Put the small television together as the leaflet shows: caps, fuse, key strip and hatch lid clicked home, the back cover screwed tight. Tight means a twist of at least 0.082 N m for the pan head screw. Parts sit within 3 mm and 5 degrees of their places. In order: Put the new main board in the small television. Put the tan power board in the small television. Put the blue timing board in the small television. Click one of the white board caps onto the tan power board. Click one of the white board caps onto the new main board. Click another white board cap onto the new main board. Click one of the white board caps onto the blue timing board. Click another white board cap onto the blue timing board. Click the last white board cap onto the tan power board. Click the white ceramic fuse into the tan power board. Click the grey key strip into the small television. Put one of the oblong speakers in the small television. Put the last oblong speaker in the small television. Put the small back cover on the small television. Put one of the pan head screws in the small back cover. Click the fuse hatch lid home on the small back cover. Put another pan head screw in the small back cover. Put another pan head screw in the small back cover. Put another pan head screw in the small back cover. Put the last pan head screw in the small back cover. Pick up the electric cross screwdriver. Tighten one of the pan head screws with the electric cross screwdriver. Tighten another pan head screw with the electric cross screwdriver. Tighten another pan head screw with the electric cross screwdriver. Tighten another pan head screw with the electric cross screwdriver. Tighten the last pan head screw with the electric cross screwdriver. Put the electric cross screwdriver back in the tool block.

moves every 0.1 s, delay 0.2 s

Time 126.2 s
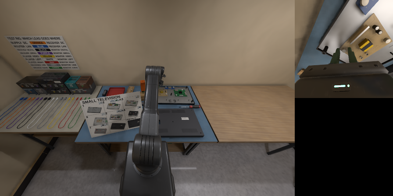C545 R525682466487598488569500427025e508585392 E500545

R493478499501502499500
R484475500501506499500
R466483501501513498500
R448494503501518497500
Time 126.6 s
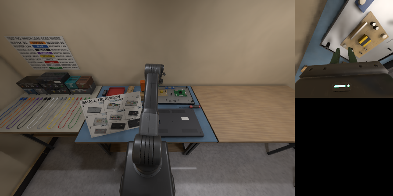C545 R523675466488599489567500425025e507581390 E500545

R439500503501521496500
R439501503501523495500
R439501503501523496500
R438502503502523496500
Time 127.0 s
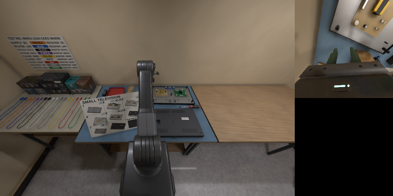C545 R500673468491599493543498410040e496574388 E500545

R439502502502523496500
R441501502502522496500
R448501502501519497500
R456502502501516497500
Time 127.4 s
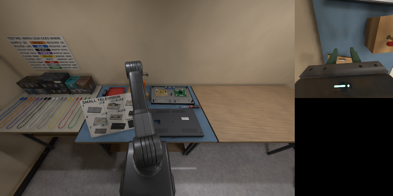C545 R473674470496600498509498400040e479575387 E500545

R470500501501512498500
R483500500501507499500
R493499500
R499499499
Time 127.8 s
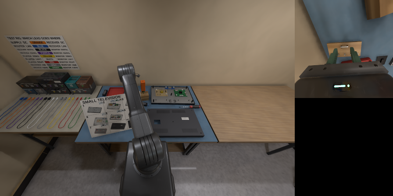C545 R456675471500600500487500401040e467580386 E500545

hold
hold
hold
hold
hold
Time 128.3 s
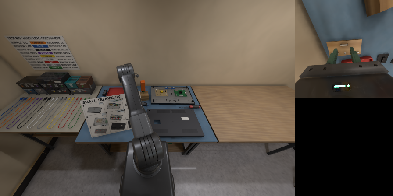C545 R455675471500600500486500401040e466580385 E500545

R502499499
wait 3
R501502498
R502507497
R502514498
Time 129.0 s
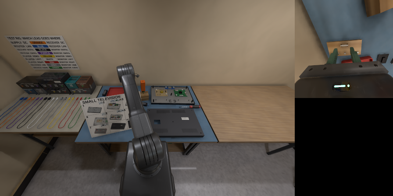C545 R455675471500600500486500401040e466580385 E500545

R501518499
R500518499
R500515499
R501510499
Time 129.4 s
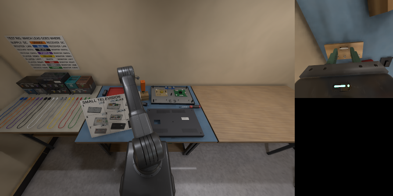C545 R456682470500600500486500401040e466583386 E500545

R501505499
R501501499
hold
R501499499500501500460
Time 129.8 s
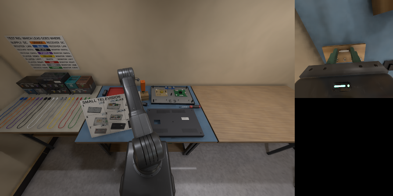C545 R456686470500600500486500401040e466586387 E500545

hold
hold
hold
hold
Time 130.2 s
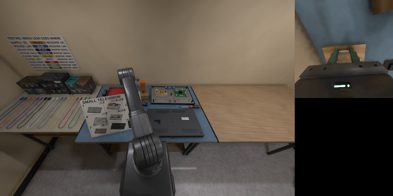C545 R456686470500600500485500401031e466586387 E500545

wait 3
R501495499
R501490499
R500484499
R500481499
R501483499
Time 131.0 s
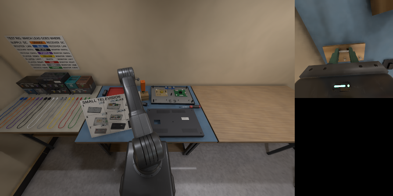C545 R456684470500600500485500401031e466585387 E500545

R501488499
hold
hold
R501499499
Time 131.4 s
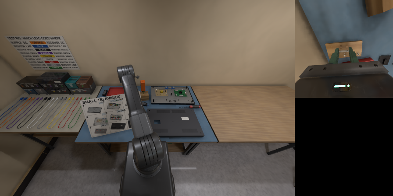C545 R456677470500600500485500401031e466581386 E500545

hold
R501498499500499500500
R503494498500497500500
R507488497500495500500
R514478496500490501500
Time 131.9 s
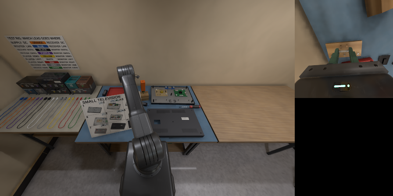C545 R456677470500600500485500401031e466581386 E500545

R520470495500484500500
R530465496500478500500
R540466497500474500500
R550475502500472500500
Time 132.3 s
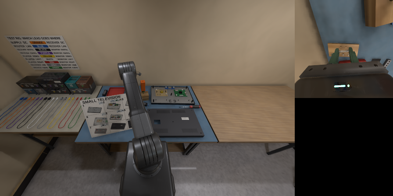C545 R461668469500600500501500400031e470573384 E500545

R555485506500472500500
R558494504500472500500
R559498498500471500500
R555499484500471499500
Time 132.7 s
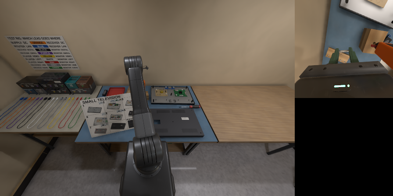C545 R485657470500600500547500412031e485565383 E500545

R551499472500471499500
R547503465500471499500
R543511463500472500500
R540523469500472500500
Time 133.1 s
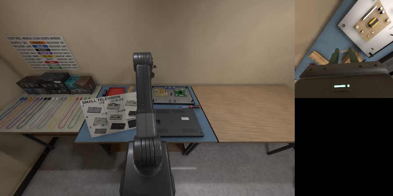C545 R506657464500600500577500436031e494559380 E500545

R537532477500472499500
R530534485500476499500
R523530491500482500500
R515522494500488500500
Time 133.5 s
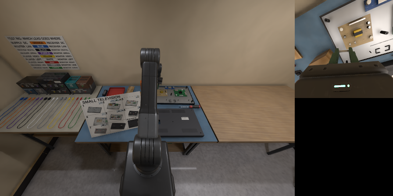C545 R524667451500600500597500475031e503554378 E500545

R509513496500493500500
R504505498500496499500
hold
hold
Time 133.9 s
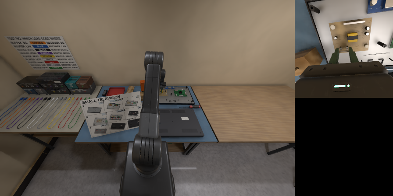C545 R532677448499600500600501495031e508559380 E500545

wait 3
R499499499
R498499499
hold
hold
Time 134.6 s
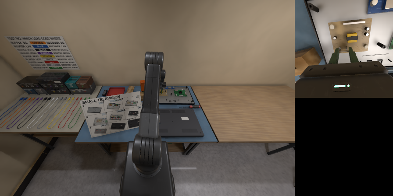C545 R532678448500600500600500497031e508559380 E500545

hold
R499504499
R499509499501501501500
R499510499
R500509499
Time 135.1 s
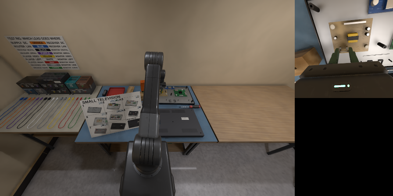C545 R531678448500600500600500497031e508560381 E500545

R500509499
R500508499
hold
hold
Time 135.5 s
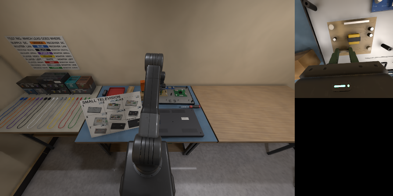C545 R531682448499600501600501496031e508562382 E500545

R500502499
R500500499
hold
hold
R500500499500500500515
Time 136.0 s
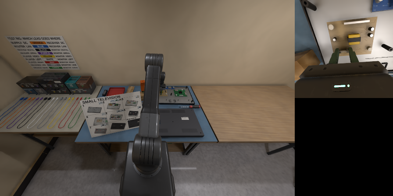C545 R531683448499600501600501496031e508562382 E500545

R500500499500500500507
hold
hold
hold
hold
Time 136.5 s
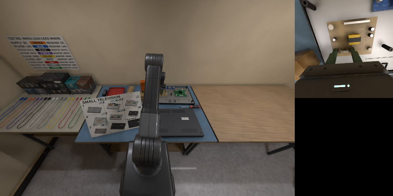C545 R531683447499600500600501496038e508562382 E500545

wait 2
R499492499
R498484498
R491477494
R484472489500499499503
R485463490500495499500
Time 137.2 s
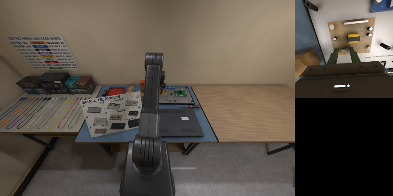C545 R531680447499600501600501496038e508560381 E500545

R491457493500491500500
R492454494500487501500
R489456492500485500503
R478469485499484500495
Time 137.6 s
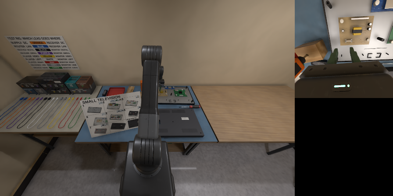C545 R525664444500600501600500503038e504549373 E500545

R466483478499484500500
R460492475500485500500
R459497473500486500505
R459499473500486500500
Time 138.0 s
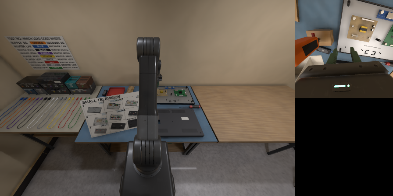C545 R516651438500600500596500527041e499538364 E500545

R459499473500486500500
R459499473500487500500
R459500475500487501500
R457500484499485501500
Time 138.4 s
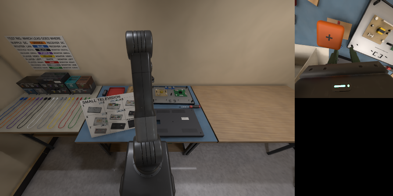C545 R497650427500600501588499547036e490531356 E500545

R455500496499484500500
R456501509500485500500
R458503517500485500500
R458509512500485501500
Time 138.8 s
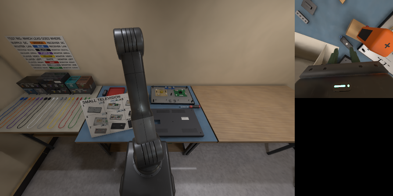C545 R478650420500600500575500566036e480529351 E500545

R457514501500486501500
R457517492500486500500
R458520489501486500500
R459521488501487501500
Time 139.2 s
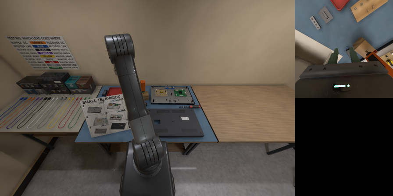C545 R459654425500600500558500581036e470535355 E500545

R460521487500487501500
R461522487500487500500
R462522486500489500500
R467521486500492501500
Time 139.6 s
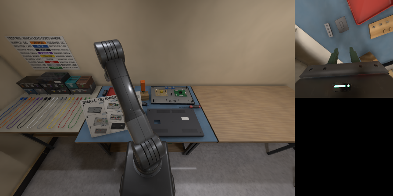C545 R440664420500600500540500592036e459541356 E500545

R474520487500495501500
R483516490
R490511493
R495505496
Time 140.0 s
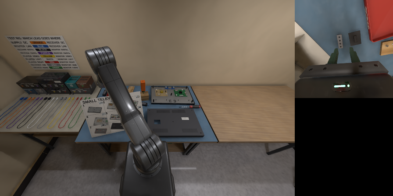C545 R424675415500600500527500596036e447548356 E500545

hold
R501499499500499500500
hold
hold
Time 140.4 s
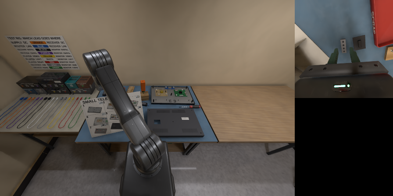C545 R422677413500600500527500596036e446549356 E500545

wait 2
R502499499
hold
R502499500
hold
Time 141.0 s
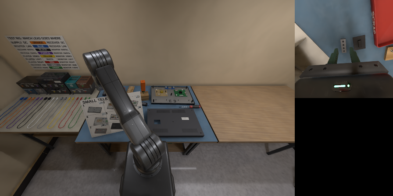C545 R422677413500600500526500596036e446549356 E500545

hold
hold
R501503498
R501507497500501500500
R501514497
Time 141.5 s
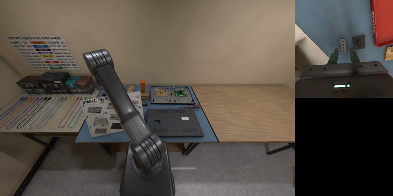C545 R422677414500600500526500596036e446549356 E500545

R501519499
R501519499
R501515499
R500509499501500501500
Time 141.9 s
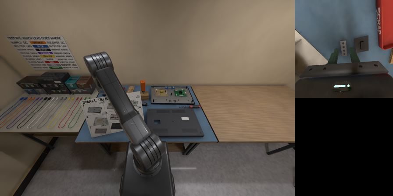C545 R422684413500600500527500596036e444553358 E500545

R501505499
R501501499
hold
R500499500500500500464
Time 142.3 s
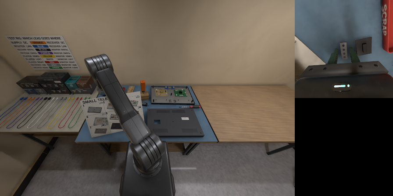C545 R423688413500600500527500596036e443556360 E500545

hold
R501499499
hold
hold
hold
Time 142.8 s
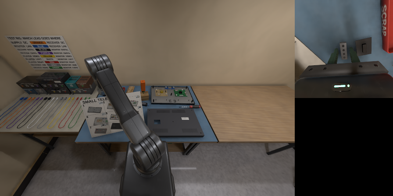C545 R422688413500600500527500596033e443556360 E500545

hold
hold
R501495499
R501490499
R501484499
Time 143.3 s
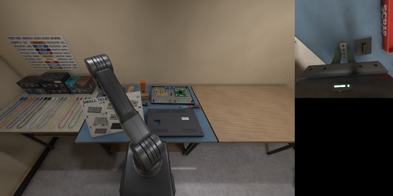C545 R422688413500600500527500596019e443556360 E500545

R501481499
R501484499
R501489499
R501494499
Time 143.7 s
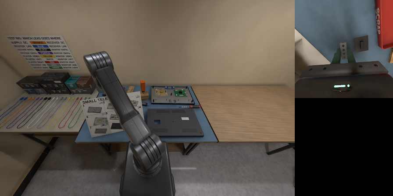C545 R422681413500600500527500596019e445552358 E500545

hold
hold
hold
R506495500
R512491501500499500500
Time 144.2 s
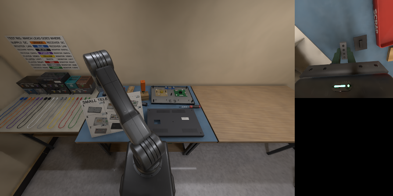C545 R422680413500600500527500596019e446550357 E500545

R523484501
R533478502500498500500
R542470503500498500500
R548466503500498500500
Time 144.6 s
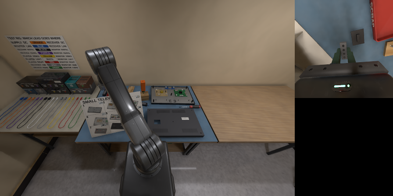C545 R430675413500600500526500597019e450547356 E500545

R551465503500497500500
R551465504500497499500
R551464504500497499500
R551465504500497499500
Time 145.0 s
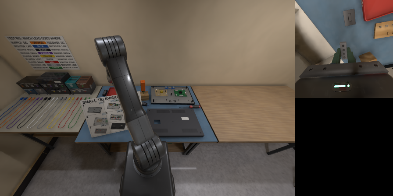C545 R451660415499600500522500598019e464536353 E500545

R552467504500497500500
R554470504500497500500
R557482504500497499500
R559496505500497499500
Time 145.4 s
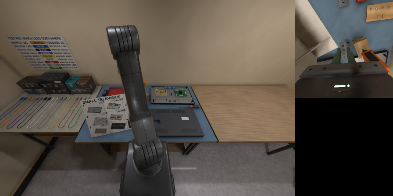C545 R477643417499600500517500599019e481525346 E500545

R559510505
R557520504500498500500
R555526504500497499500
R555528505501497499500
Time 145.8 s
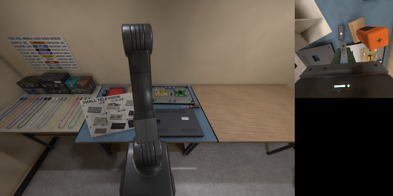C545 R499645419499600500514500599019e490526348 E500545

R554528504501497499500
R554527504500497500500
R554527504500497500500
R555528504500497499500
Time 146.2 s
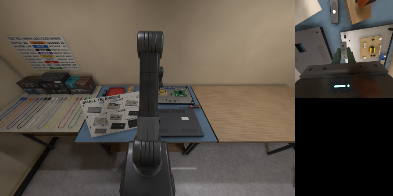C545 R524658421499600500509500600019e501532358 E500545

R554528504501497499500
R552527504
R546523503500498499500
R538519503500498499500
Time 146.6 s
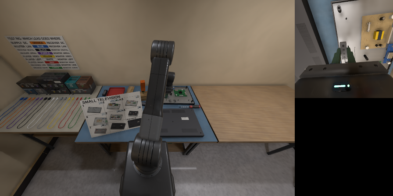C545 R548671423499600500504500600019e516543366 E500545

R526513502
R515507500501499500500
R506502500
hold
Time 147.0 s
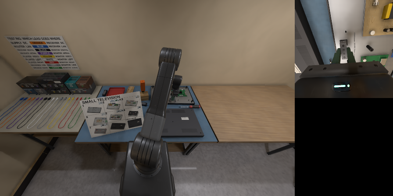C545 R563678424499600500502500600019e526552371 E500545

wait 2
R499499499
R498499499
R497499499
hold
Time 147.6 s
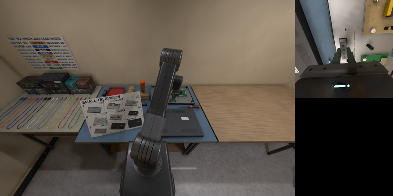C545 R564679424499600501502499600019e528553371 E500545

hold
hold
R499503499
R499506499
R500507499499500500500
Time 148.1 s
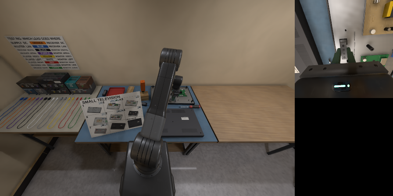C545 R563679424499600501502499600019e527553371 E500545

R500508499
R499508499
R499507499
R499507499
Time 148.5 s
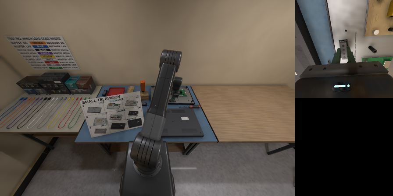C545 R563683424499600500502501600019e528555373 E500545

R499509499
R499507499500500499500
hold
R499502499
